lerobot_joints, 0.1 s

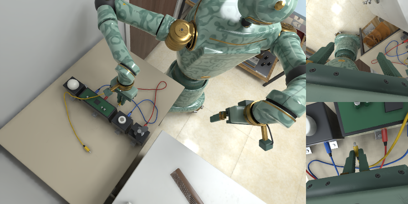R joints 89 118 -77 137 105 -89 89, 335 -497 49, 21 -18 -96, -63 -77 1, 10. L joints 126 -16 -73 47 164 -148 123, 503 -111 242, -14 -1 -99, -12 -99 2, 110. Torso joints 170. Base. Camera 628 -455 775, -36 14 -92, 9 99 11
{"right_j1.pos": 88.7, "right_j2.pos": 117.5, "right_j3.pos": -76.7, "right_j4.pos": 137.2, "right_j5.pos": 105.0, "right_j6.pos": -88.6, "right_j7.pos": 88.7, "right_grip.pos": 9, "left_j1.pos": 125.7, "left_j2.pos": -16.2, "left_j3.pos": -73.5, "left_j4.pos": 47.3, "left_j5.pos": 164.1, "left_j6.pos": -147.7, "left_j7.pos": 123.0, "left_grip.pos": 100, "t1.pos": 169.6, "forward.pos": 0.0, "left.pos": 0.0, "turn_left.pos": 0.0}

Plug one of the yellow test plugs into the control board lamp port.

{"right_j1.pos": 88.4, "right_j2.pos": 117.2, "right_j3.pos": -76.2, "right_j4.pos": 136.9, "right_j5.pos": 105.4, "right_j6.pos": -89.1, "right_j7.pos": 89.3, "right_grip.pos": 0, "left_j1.pos": 125.7, "left_j2.pos": -16.2, "left_j3.pos": -73.5, "left_j4.pos": 47.2, "left_j5.pos": 164.1, "left_j6.pos": -147.7, "left_j7.pos": 123.0, "left_grip.pos": 100, "t1.pos": 169.7, "forward.pos": -0.1, "left.pos": -0.2, "turn_left.pos": 0.0}
